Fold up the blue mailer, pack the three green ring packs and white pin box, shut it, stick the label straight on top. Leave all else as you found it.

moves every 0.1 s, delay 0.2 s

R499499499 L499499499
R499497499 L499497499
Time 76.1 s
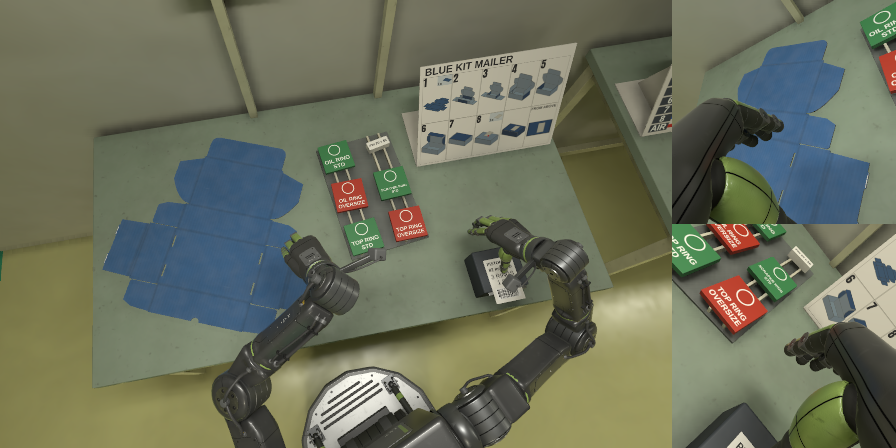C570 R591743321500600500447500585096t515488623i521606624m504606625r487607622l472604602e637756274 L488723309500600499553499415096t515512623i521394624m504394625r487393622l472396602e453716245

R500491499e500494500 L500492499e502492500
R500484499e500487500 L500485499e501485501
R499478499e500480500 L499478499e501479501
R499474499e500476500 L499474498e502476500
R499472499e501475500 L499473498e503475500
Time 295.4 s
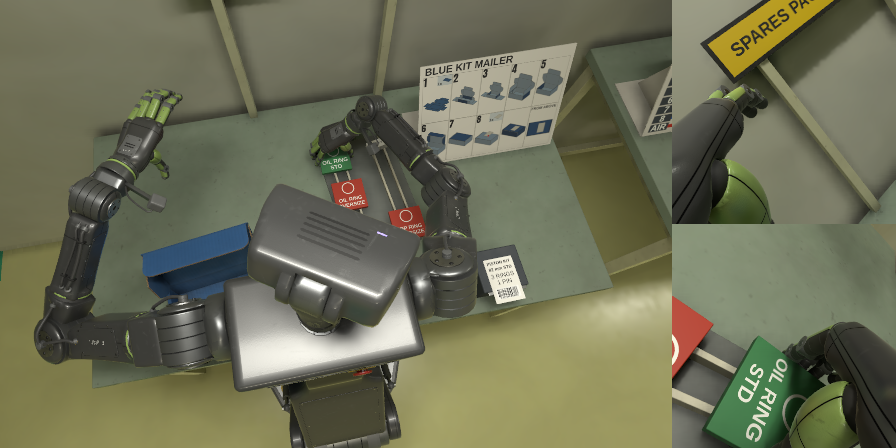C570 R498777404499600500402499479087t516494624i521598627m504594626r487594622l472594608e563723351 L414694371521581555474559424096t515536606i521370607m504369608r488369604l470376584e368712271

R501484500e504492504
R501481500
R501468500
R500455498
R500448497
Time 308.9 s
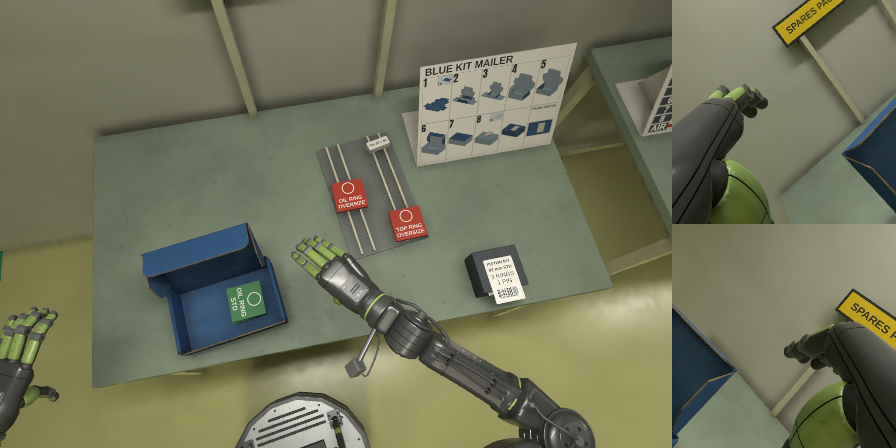C570 R489703299454579542441438552096t515486622i520604625m504608625r487609621l472604602e589693227 L376694262514581557484559421096t515536606i521370607m504369608r488369604l470376584e342712157

hold
hold
R500499497
hold
hold
hold
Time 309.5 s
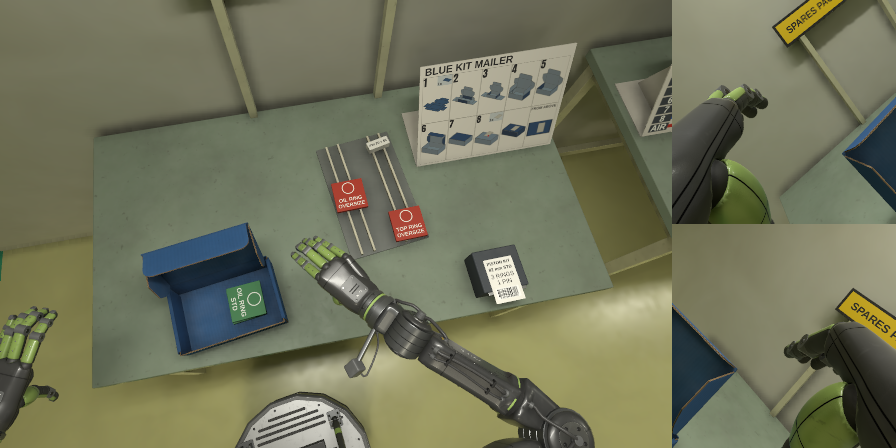C570 R489703298454579542442438553096t515486622i520604625m504608625r487609621l472604602e589693227 L376694262514581557484559421096t515536606i521370607m504369608r488369604l470376584e342712157

B502499500
B508496498
B517492496
R501501503 B526487494
B535482493
B542478491
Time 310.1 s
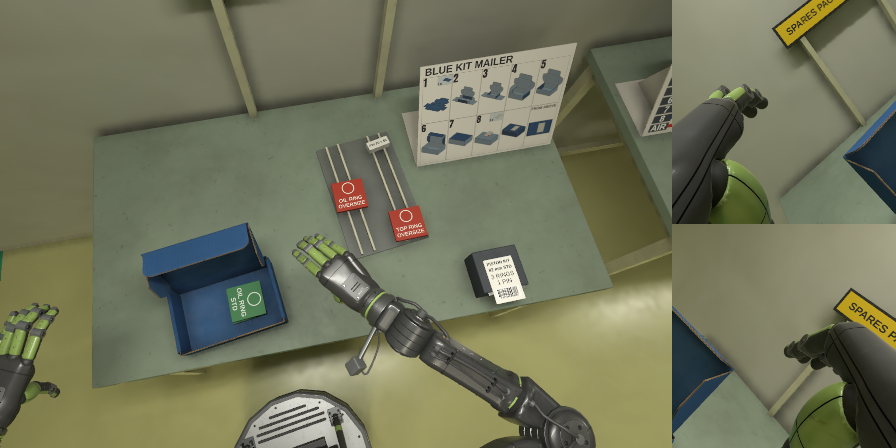C570 R490703302455578543442438553096t515486622i521604625m504608625r487609621l472605602e591693233 L377694267514580558483560421096t515536606i521370607m504369608r488369604l470376584e343712166

B549475490
B553473489
B556471488
B557471487
B558471487
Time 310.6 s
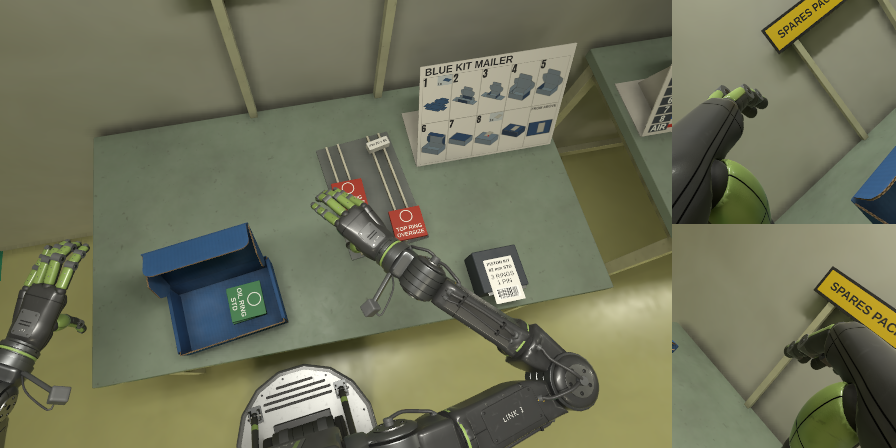C570 R500703331456579544444438555096t515486622i521604625m504608625r487609621l472605602e598693257 L386694299516581557480559422096t515536606i521370607m504369608r488369604l470376584e348712200

B557471488
B553473489
B548475489
B542479491
B534483493
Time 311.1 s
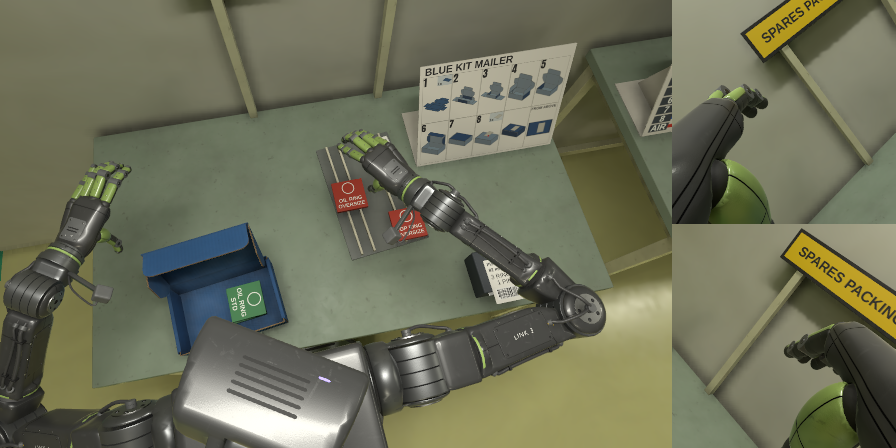C570 R514704363458579545447438558096t515486622i521604625m504608625r487609621l472605602e608693284 L398695337519581556477559423096t515536606i521370607m504369608r488369604l470376584e355712238

B526487494
B517491496
B508496498
hold
hold
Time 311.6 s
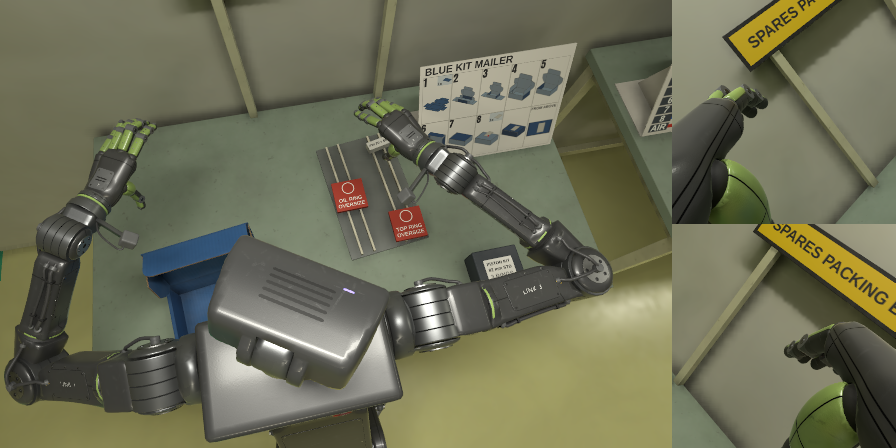C570 R521704378459579546448438559096t515486622i521604625m504608625r487609621l472605602e612693295 L404694355520581555475559423096t515536606i521370607m504369608r488369604l470376584e358712254

hold
hold
hold
hold
hold
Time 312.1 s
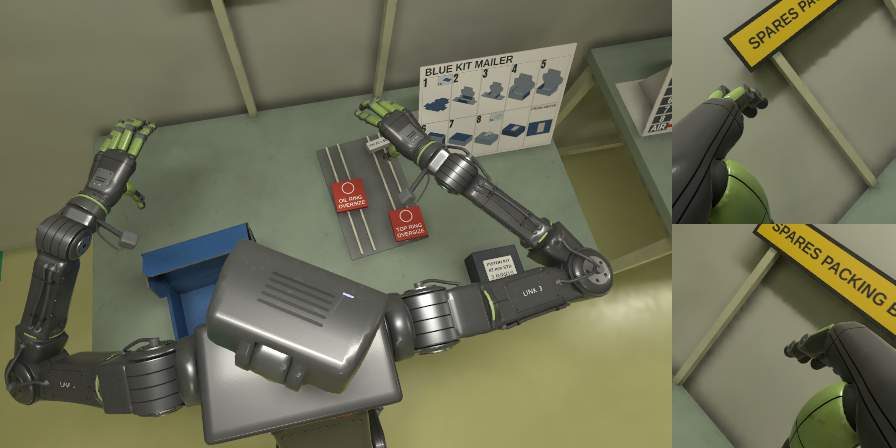C570 R520703378459579547448438559096t515486622i521605625m504608625r487609621l472605602e612693295 L404694354520581556475559423096t515536606i521370607m504369608r488369604l470376584e358712254

hold
R502500507496503497500t500503502i500497501m500496501r500496501l500497502e496507510
R504502517491505495500t500511503i500488501m500487501r500487501l500490505e489517522
R504503521490506494500t500511502e483524528
R503504521490506493500t500516501i501491499m500489500r500489500l500492504e481523529
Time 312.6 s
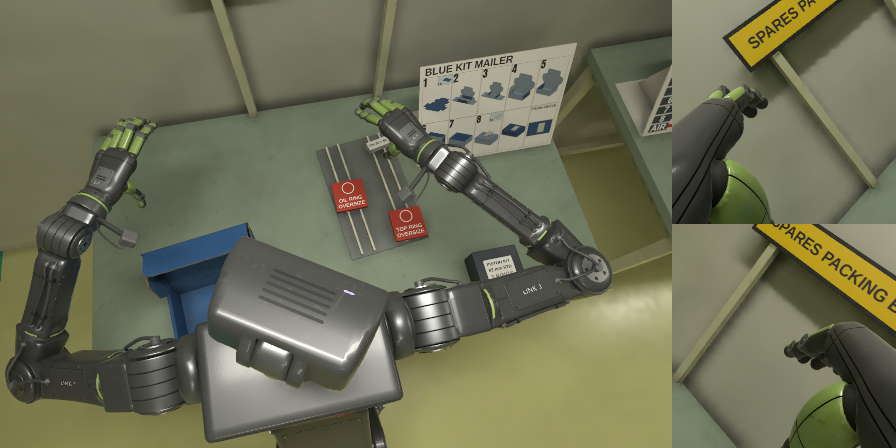C570 R521704380463582544448442563096t515488623i520602625m504606625r487606621l472602603e609697299 L404694354520581556475559423096t515536606i521370607m504369608r488369604l470376584e358712254

R505505527487507492500t500512500i501491499m500489500r500489500l500492503e471526538
R507507536481510489500t500511500i500491500m500488500r500489500l500490502e459520552
R508513542478511486500t500505500i500495500m500495500r500496500e456507555
R508520542480511486500t500504500i500497500m500495500r500496500
R508530536483510488500i500498500m500499500
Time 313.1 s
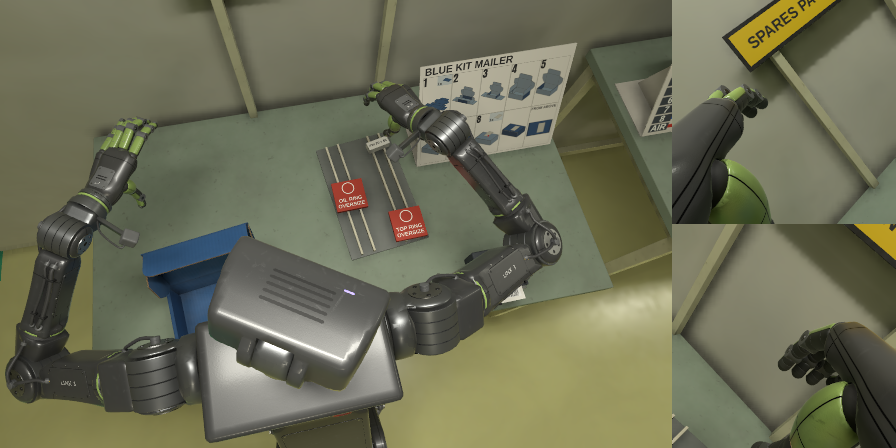C570 R525708396482596523451471582062t515508625i521584625m504585626r487586622l472586609e592707323 L404694355520581556475559423096t515536606i521370607m504369608r488369604l470376584e358712254

R507539526488508491500t500507500i500495500m500497500
R506545517494505495500t500502500i500498500
R506549510498502498500t500499500i500501500m500499500
R505551506500501499500t500498500
R503552505
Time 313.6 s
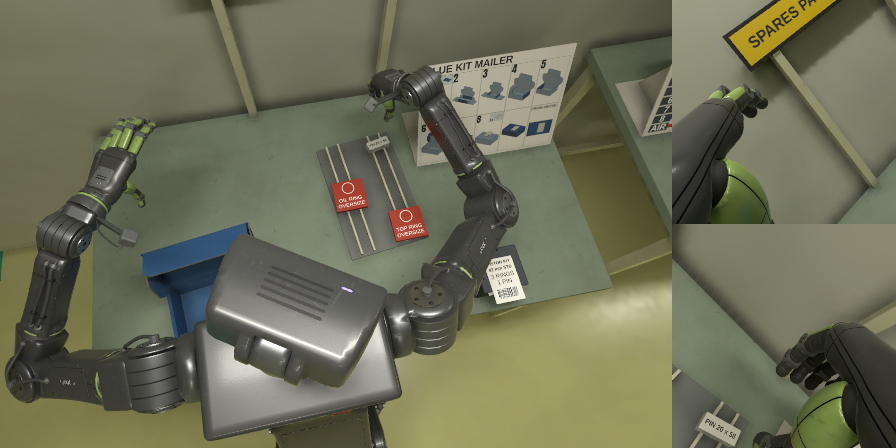C570 R529728411499600500460500592053t515513625i521580625m504582626r488583622l472584609e581709331 L404694355520581556475559423096t515536606i521370607m504369608r488369604l470376584e358712254

R502551505
R502551505
R502538503
R501518500
hold
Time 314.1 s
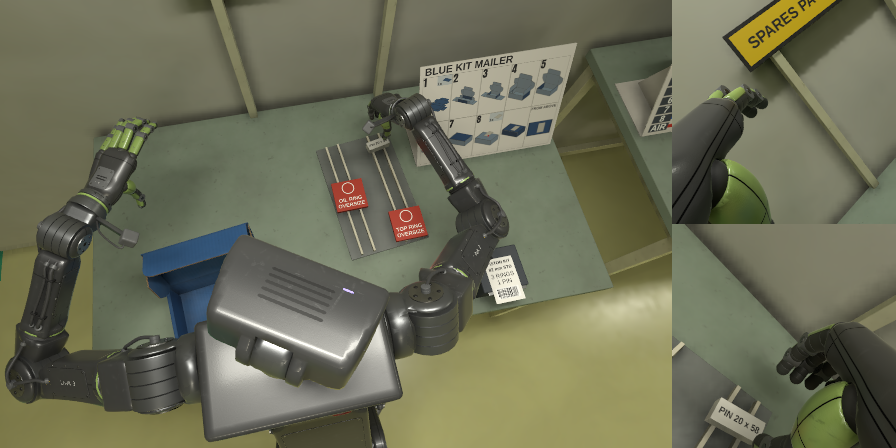C570 R530756414500600500461500592055t515512625i521582625m504582626r488583622l472584609e578719327 L404694355520581556475559423096t515536606i521370607m504369608r488369604l470376584e358712254

hold
R501498499
hold
hold
R501498500
hold
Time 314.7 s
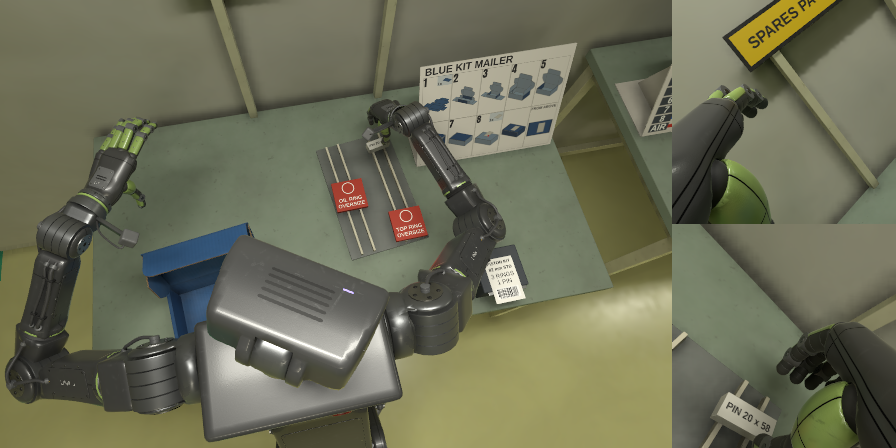C570 R530758414500600500461500592055t515512625i521582625m504582626r488583622l472584609e578719327 L404694355520581556475559423096t515536606i521370607m504369608r488369604l470376584e358712254

hold
hold
R505512498
R510526497500501500500
R508533497
R503532499
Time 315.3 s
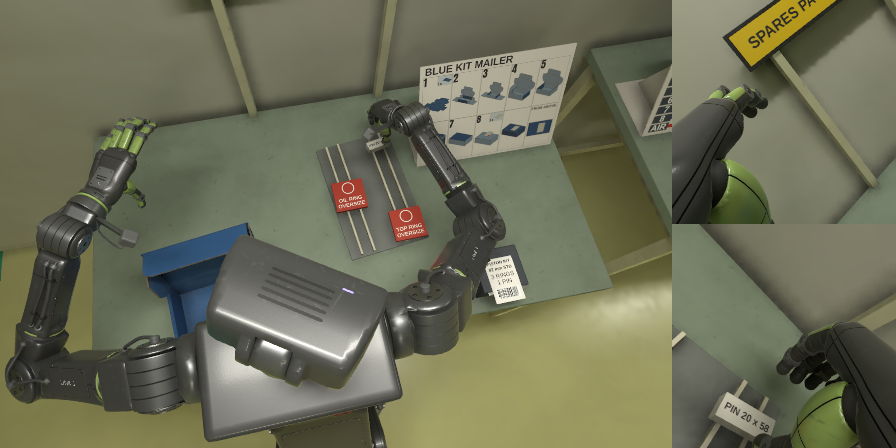C570 R531760414500600500461500592055t515512625i521582625m504582626r488583622l472584609e578720326 L404694355520581556475559423096t515536606i521370607m504369608r488369604l470376584e358712254

R500525499
R500516499
R501507498
hold
R500498499
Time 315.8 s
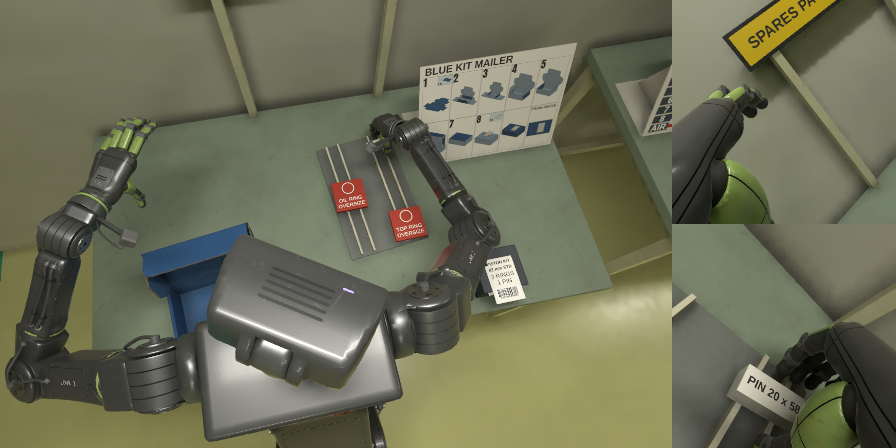C570 R533775414500600500462500593055t515512625i521582625m504582626r488583622l472584609e576724324 L404694355520581555475559423096t515536606i521370607m504369608r488369604l470376584e358712254

hold
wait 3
R499499500
hold
R500499499
hold
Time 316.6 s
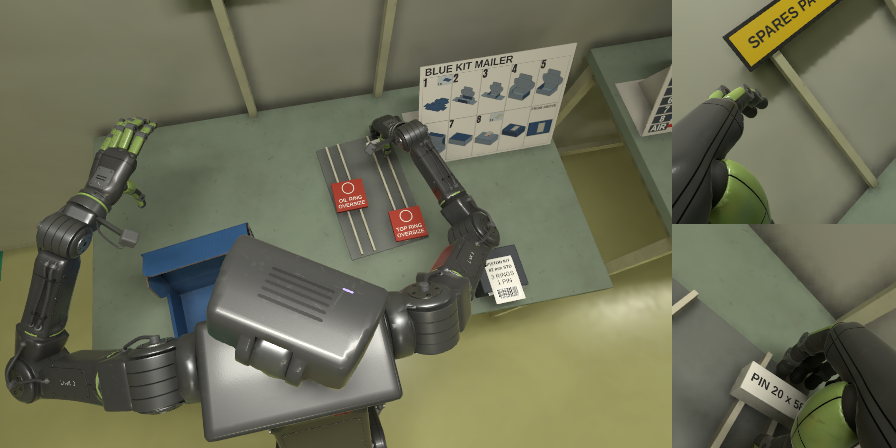C570 R533775414500600500462500593055t515512625i521582625m504582626r488583622l472584609e576724324 L404694355520581556475559423096t515536606i521370607m504369608r488369604l470376584e358712254

hold
Rt500505500i500495500m500494500r500495500l500495500
hold
Rt500505500i500495500m500494500r500495500l500495500
Rt500504500i500495500m500494500r500495500l501495500
Rt500504500i500495500m500494500r500495500l501495500
Rt500504500i500495500m500494500r500494500l500495500
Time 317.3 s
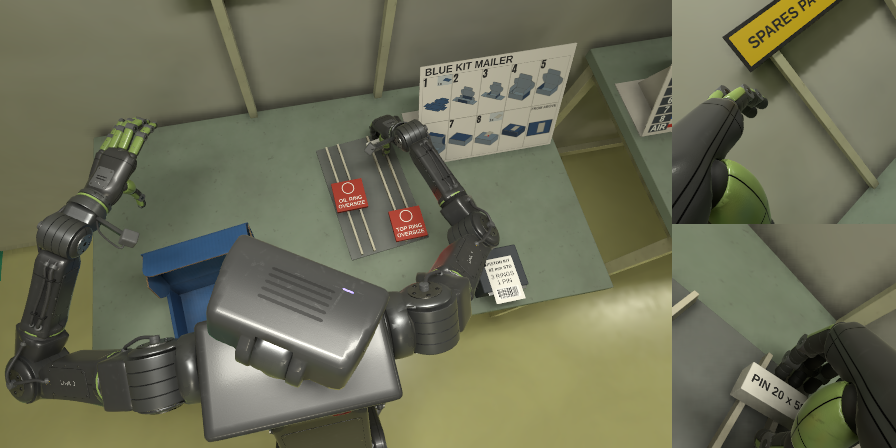C570 R533775414500600500462500593045t515516625i521577625m504576626r488578622l472579609e576724324 L404694355520581556475559423096t515536606i521370607m504369608r488369604l470376584e358712254

Rt500504500i500495500m500494500r500494500l500495500
Rt500505500i500495500m500494500r500494500l500495500
Rt500505500i500495500m500494500r500494500l500495500
Rt499505500i500495500m500494500r500494500l500495500
Rt499505500i500495500m500494500r500494500l500495500
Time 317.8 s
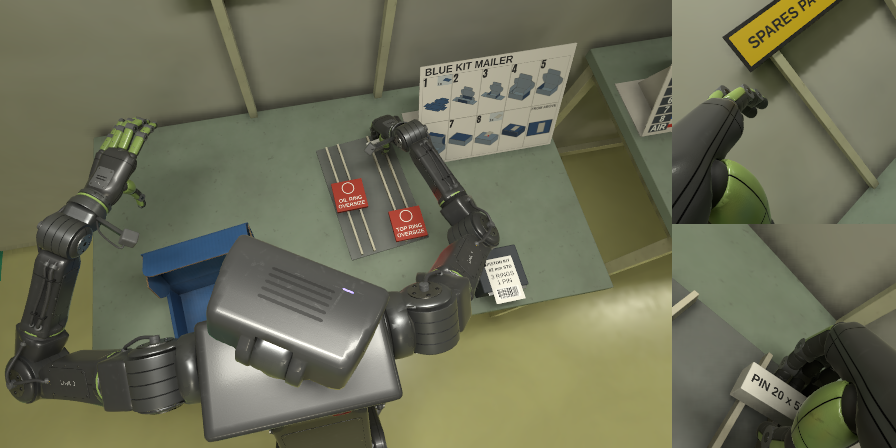C570 R533775414500600500462500593029t516523625i521568625m504566626r488568622l473570609e576724324 L404694355520581556475559423096t515536606i521370607m504369608r488369604l470376584e358712254

Rt500501500i500495500m500499499r500494500l500495500
Rt500503500i500499500m500497499r500493500l500493500
Rt500509498i500497499m501496498
Rt501515496i500495498m501495498r500498499
Rt501518495i500493498r500497499
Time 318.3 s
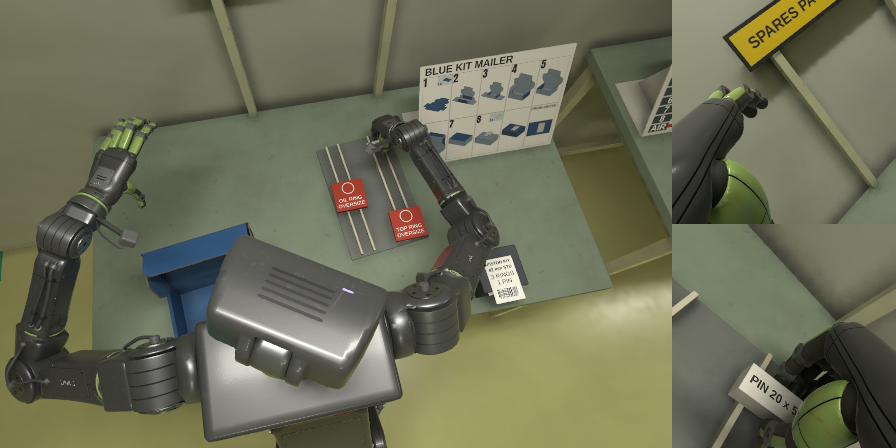C570 R533775414500600500462500593023t515525625i521564626m504562626r487560622l472561609e576724324 L404694355520581556475559423096t515536606i521370607m504369608r488369604l470376584e358712254

Rt500517495
R500493499
R500483499t499515496
R501468500i499492497m500495498r501496498
R501455499
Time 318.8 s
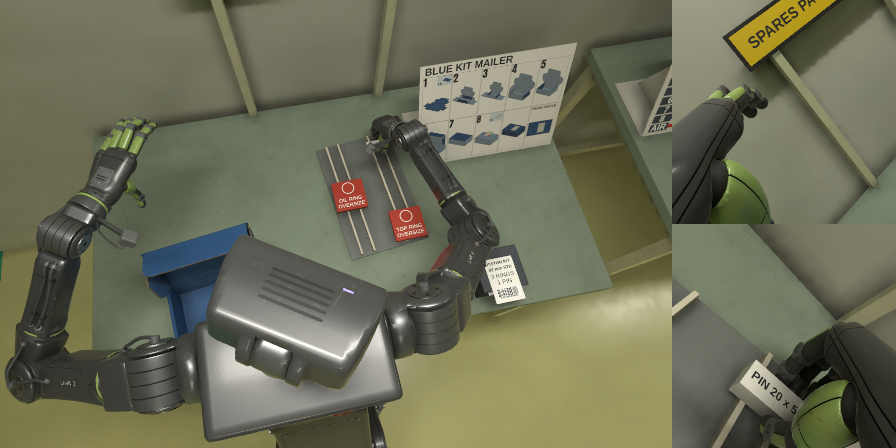C570 R533774414500600500462500592021t516527624i521564626m504562626r487559623l472559609e577724324 L404694355520581555475559423096t515536606i521370607m504369608r488369604l470376584e358712254

R500448498e510481509
R499446496i500492498r500498499
R498446495
R498447495
R498447494
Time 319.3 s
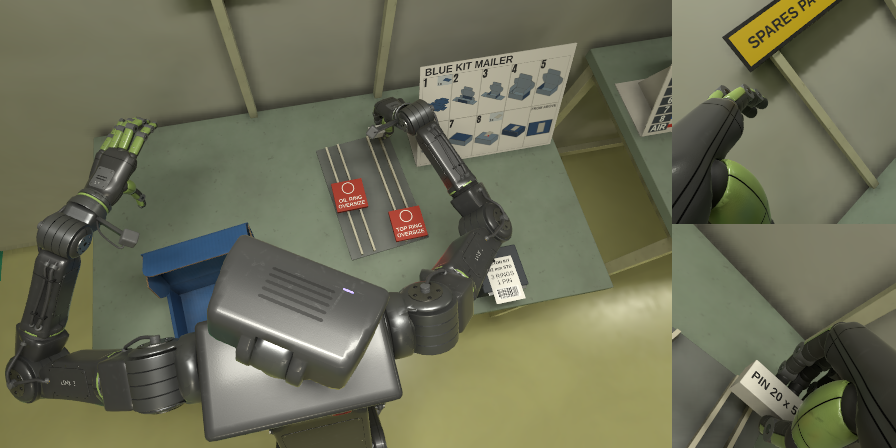C570 R533749413500600501462500593021t516527625i521564625m504562625r487559622l472559609e582715327 L404694355520581556475559423096t515536606i521370607m504369608r488369604l470376584e358712254

R499447493
R498448489502499502500t498515496
R496449483505497504500
R494455475509494506500
R492463465515491509500
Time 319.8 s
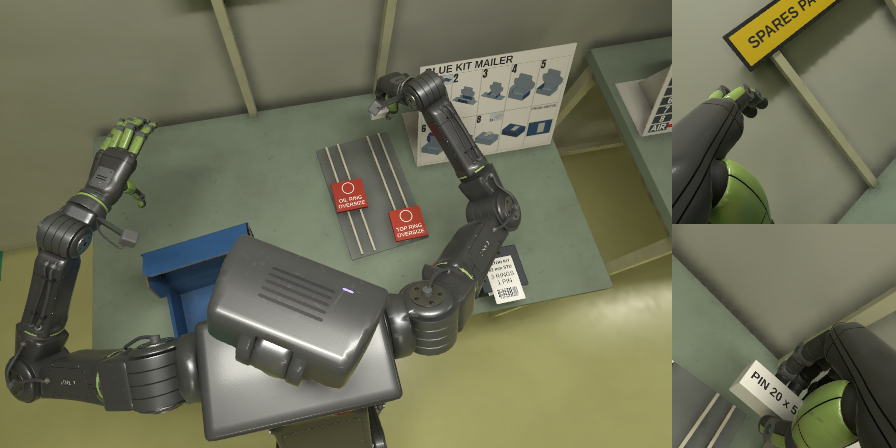C570 R531721409498600503461497592021t516527625i521564625m504562625r487559622l472559609e584706330 L404694355520581555475559423096t515536606i521370607m504369608r488369604l470376584e358712254

R490473457519489513500
R490482453522488515500e541500446
R490489456521488513500e540489444
R491492463517489511500
R491494470514491510500
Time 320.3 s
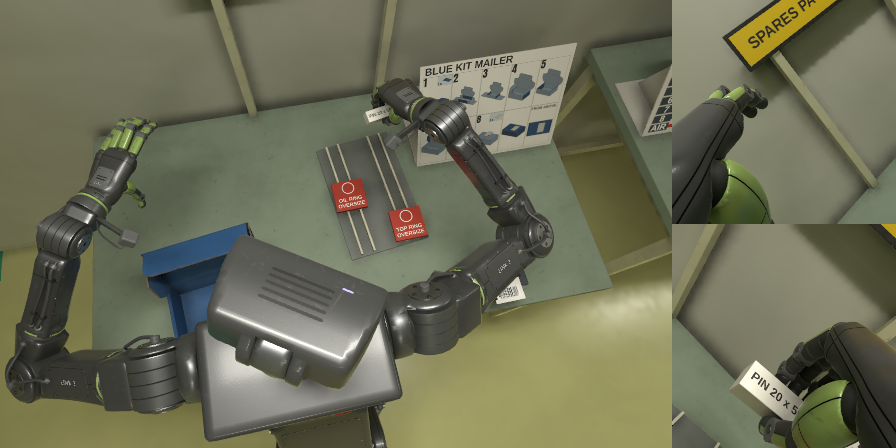C570 R526706392479593529451464579021t516527625i521564625m504562625r487559622l472559609e599706314 L404694355520581556475559423096t515536606i521370607m504369608r488369604l470376584e358712254

R492495475512492508500e512500469
R495497484507495505500t497515496m500496499r501497499e504505482
Re502502493
hold
hold
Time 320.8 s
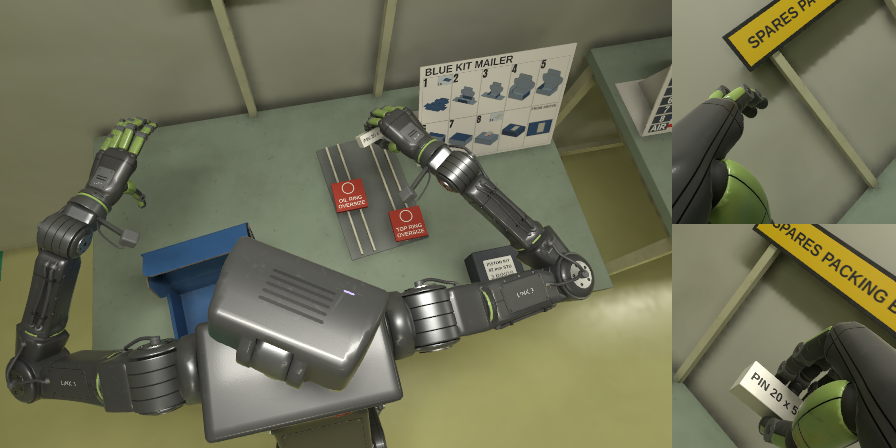C570 R521703377459579546448438559021t515527625i521564625m504562626r487560622l472559609e609703294 L404694355520581555475559423096t515536606i521370607m504369608r488369604l470376584e358712254

hold
hold
R501499498
hold
hold
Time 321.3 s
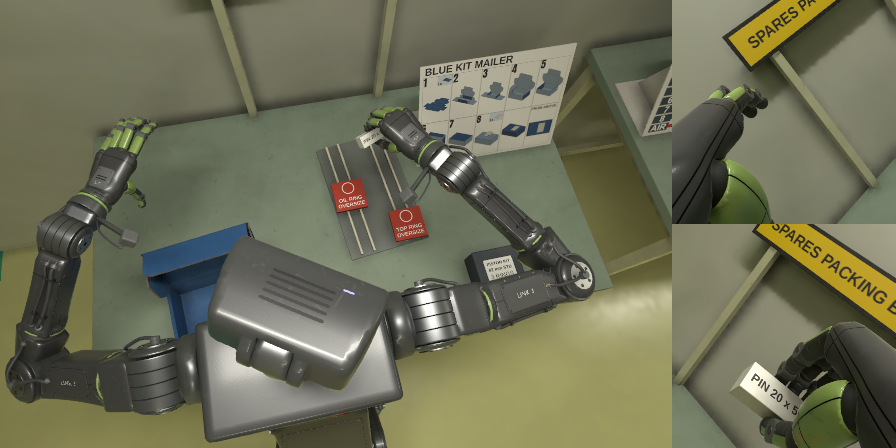C570 R521703377459579546448439559021t515527625i521564625m504562626r488560622l472559609e609702294 L404694355520581555475559423096t515536606i521370607m504369608r488369604l470376584e358712254

hold
B498502501
B491507503
B480514506
B470522509
B462528511
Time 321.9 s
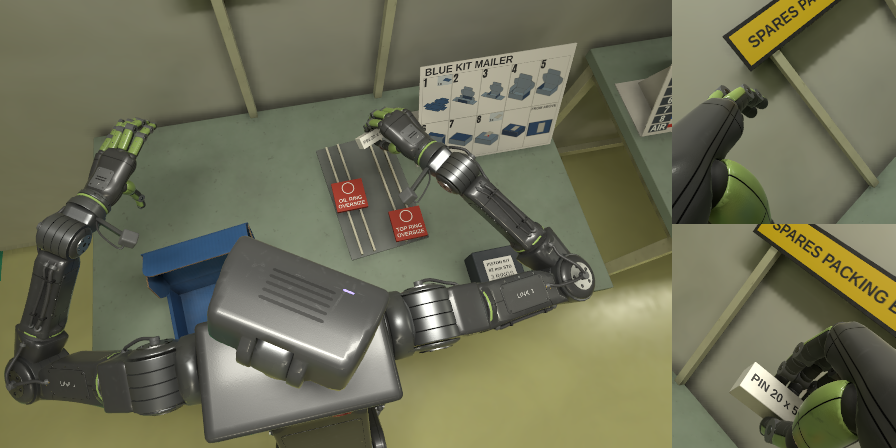C570 R520704377459579545448439559021t515527625i521564625m504562626r488560622l472559609e608702293 L403695354520581555475559423096t515536606i521370607m504369608r488369604l470376584e357712252

B455533513
B451536515
B448538516
Rt499516496i500493498 B449537515
B451535514
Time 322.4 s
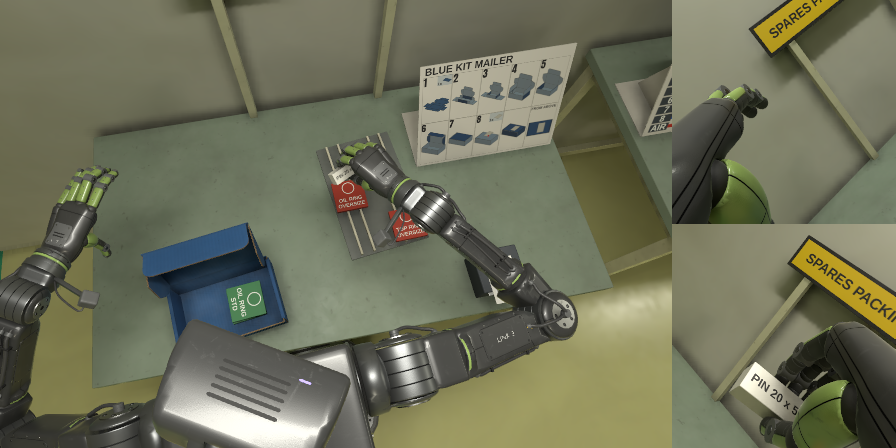C570 R501703349457579544444438556021t515527625i521564625m504562626r488560622l472559609e592702269 L386694321517581557479559422096t515536606i521370607m504369608r488369604l470376584e344712214

B456532513
B462528512
B470522509
B480515506
B491507503
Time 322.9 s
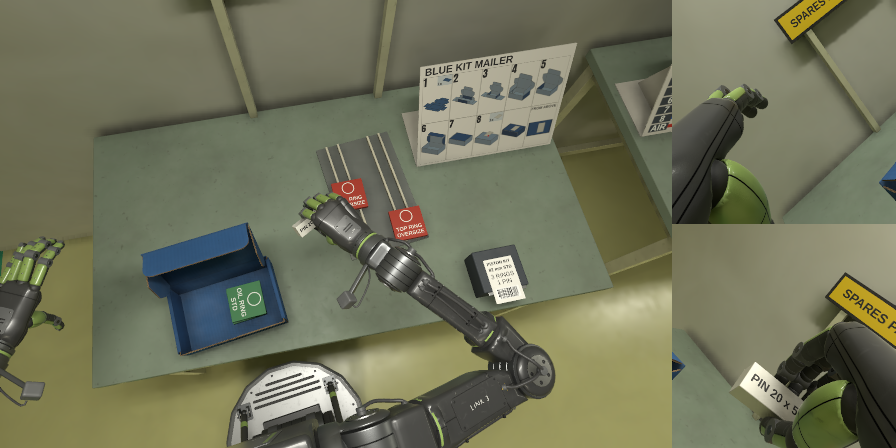C570 R484703323455579542442438553021t515526625i521564625m504562626r488560622l472559609e580702249 L370694288514580558483559421096t515536606i521370607m504369608r488369604l470376584e335712182

hold
hold
hold
hold
hold
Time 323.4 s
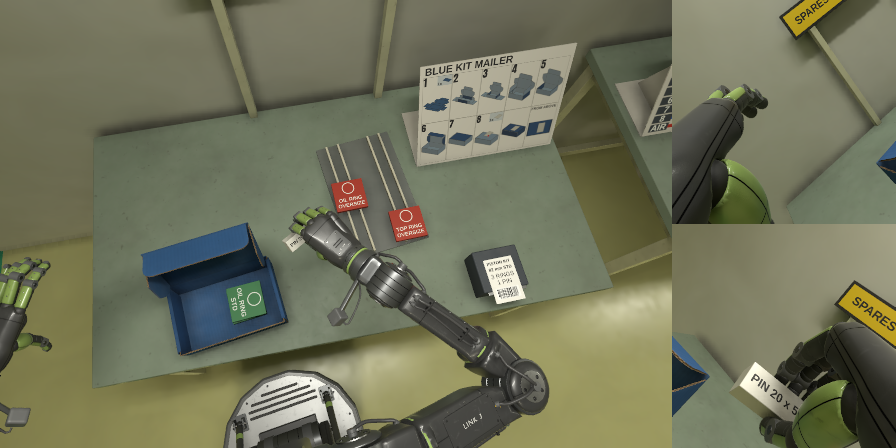C570 R482704320454579541441439553021t515526625i521564625m504562626r488560622l472559609e579702247 L368694285514581557484559421096t515536606i521370607m504369608r488369604l470376584e334712179

hold
hold
hold
hold
R481511490497504498500
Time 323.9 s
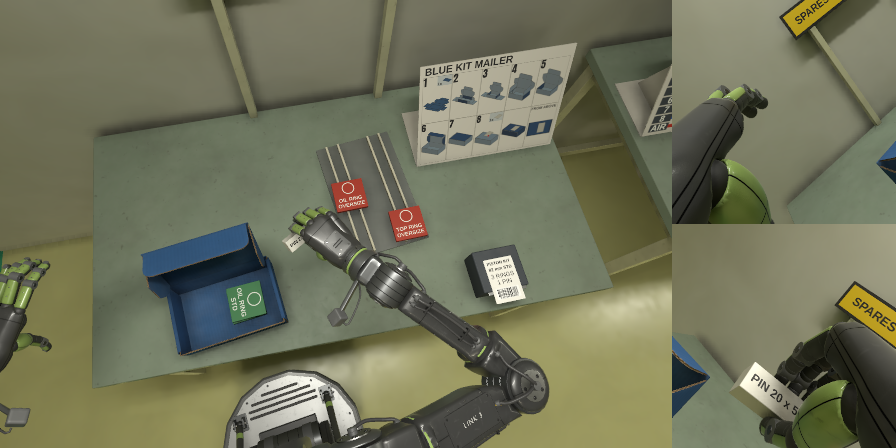C570 R482703319454579541441439553021t515526625i521564625m504562626r488560622l472559609e579702247 L368694284514581557484559421096t515536606i521370607m504369608r488369604l470376584e334712179

R462523480494508496500
R452525476493510496500
R453524477493510495500
R453525477493510495500
R455525477493510495500
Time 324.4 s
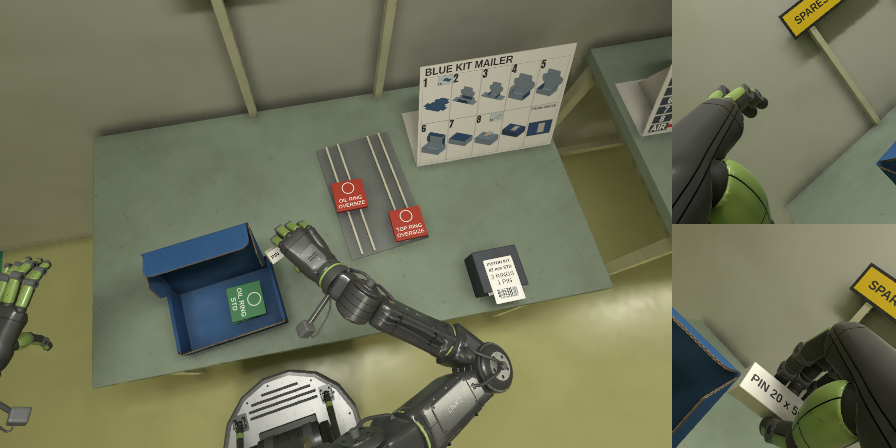C570 R470712313462584539444445563021t515526625i521564625m504562626r488560622l472559609e566719255 L368694284514581557484559421096t515536606i521370607m504369608r488369604l470376584e334712179

R456525476493509495500t500516495m500497499
R456525476493509495500
R456526477493510495500
R456526478493510495500
R457526478493510495500
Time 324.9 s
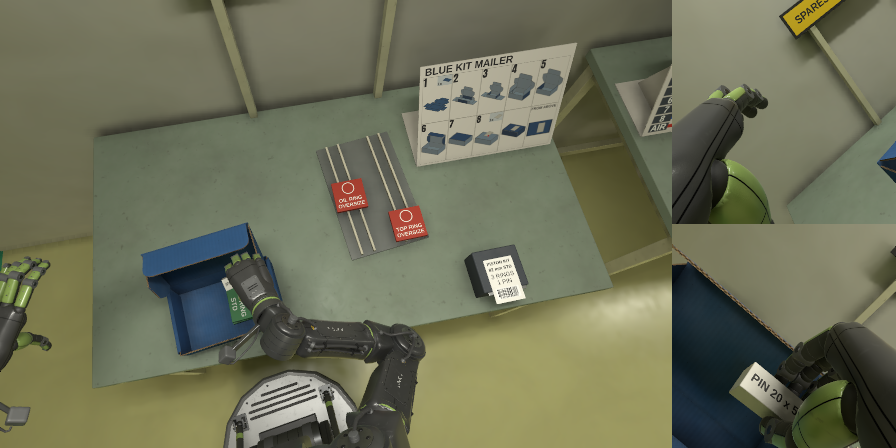C570 R443728300478592532454461580021t515527624i521564625m504562626r488560622l472559609e522741263 L368694284514581557484559421096t515536606i521370607m504369608r488369604l470376584e334712179

R457526477493510496500e446507489
R457526477493509496500
R460527480493508496500
R475534491494505497500
R491541503494502497500
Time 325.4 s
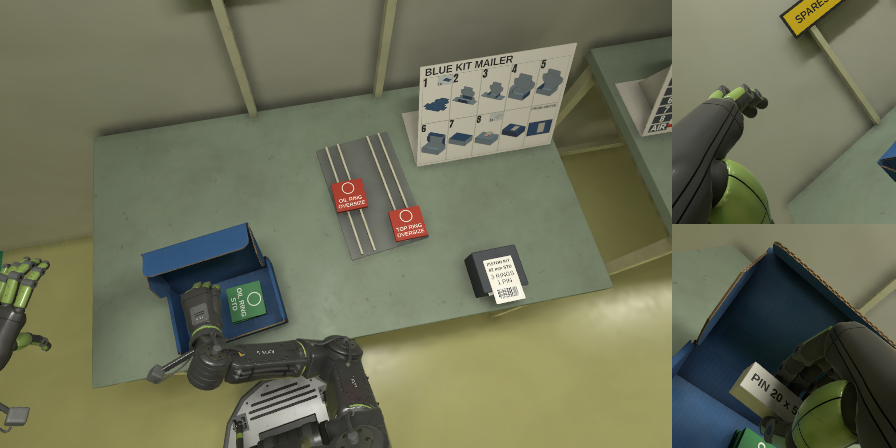C570 R419744288491597522467476592021t515527624i521564625m504562626r488560622l472559609e493745256 L368695284514581557484559421096t515536606i521370607m504369608r488369604l470376584e334712179

R500545509492500498500e509505495
R501546509490500498500e507503497
R500546506489500497500
R499543503491499498500
R500531501495499499500
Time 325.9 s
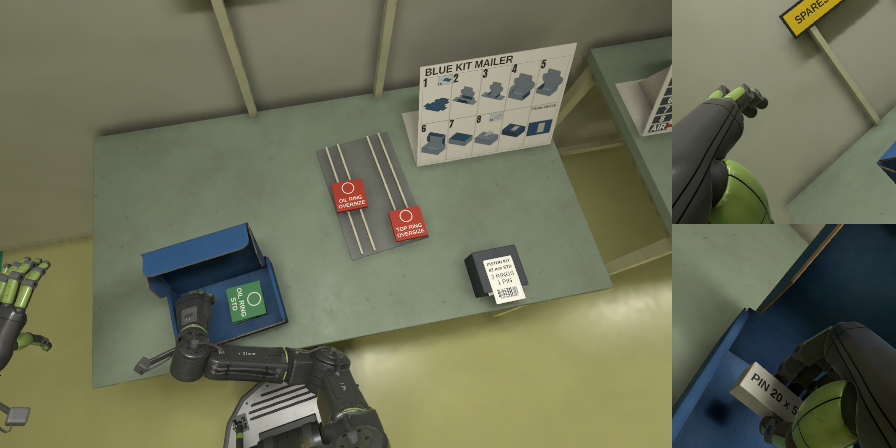C570 R414767289498600507470493595021t515527624i521564625m504562626r488560622l472559609e494747252 L368694284514581557484559421096t515536606i521370607m504369608r488369604l470376584e334712179

R502518500
R502507500
hold
hold
R501498499
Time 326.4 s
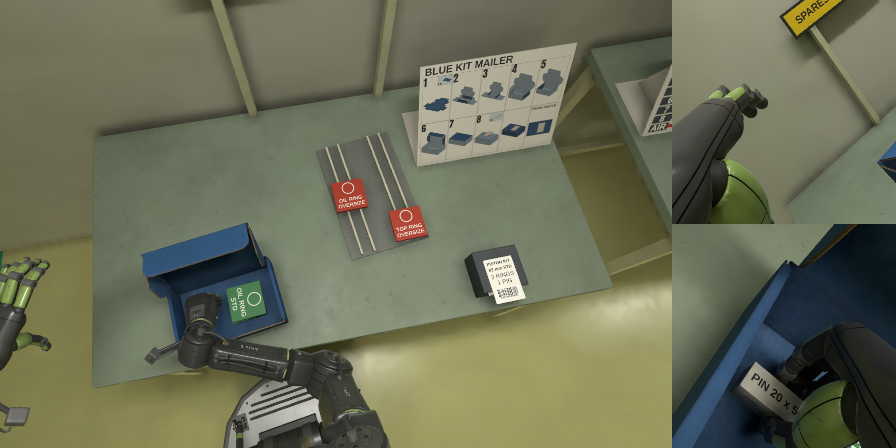C570 R414780290500600500469500595021t515527624i521564625m504562626r488560622l472559609e496748250 L368694284514581557484559421096t515536606i521370607m504369608r488369604l470376584e334712179

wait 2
Rt500508498i500496499m500498500r500498499
Rt500501500i500499500m500499500r500499500
Rt500498500i500502500m500502500r500502500l500502500
Rt500496500i500504500m500505500r500505500l500505500
Rt500491499i500511499m500514499r500512500l500514500
